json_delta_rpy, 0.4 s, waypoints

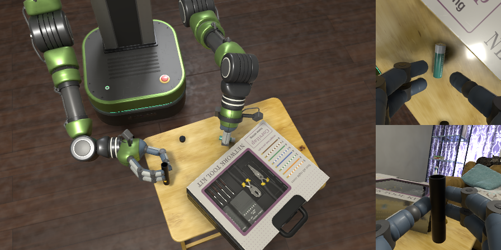R 763 55 716, 71 68 19, 63 -73 25, 12, tips 0 -15 145, 12 14 145, -12 13 145. L 666 255 673, 0 0 -100, 94 -35 0, 25, tips 0 22 145, 12 -20 147, -12 -20 147. Camera 1073 53 1573, -45 10 -89, 19 98 1

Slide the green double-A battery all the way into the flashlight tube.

{"right": {"position": {"x": 0.2, "y": -0.2, "z": -0.1}, "grip": 0.00, "thumb": {"thumb_x": 0.0, "thumb_y": 27.9, "thumb_z": -14.0}, "index": {"index_x": 0.0, "index_y": -22.6, "index_z": -10.9}, "middle": {"middle_x": 0.0, "middle_y": -23.1, "middle_z": -11.1}}, "left": {"position": {"x": 0.4, "y": 0.6, "z": -28.0}, "rotation": {"roll": 0.4, "pitch": 0.1, "yaw": 0.3}, "grip": 0.15, "thumb": {"thumb_x": 0.0, "thumb_y": -2.0, "thumb_z": -0.5}, "index": {"index_x": 0.0, "index_y": 2.3, "index_z": -0.3}, "middle": {"middle_x": 0.0, "middle_y": 2.0, "middle_z": -0.5}}}
